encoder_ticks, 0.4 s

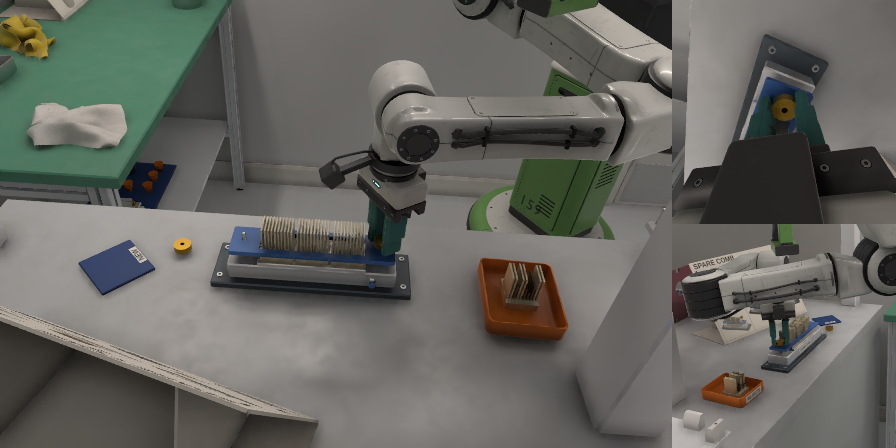R joints -90 84 93 116 -83 -90 154, 651 196 81, 0 0 -100, 2 100 0, 25. Torso joints 379. Base. Camera 1037 653 608, -42 -64 -65, -85 52 4
1029,3004,3112,3369,1103,1027,3804,25,379,0,0,2048

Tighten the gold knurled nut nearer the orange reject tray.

1030,3002,3105,3367,1101,1020,3842,40,377,0,0,2048
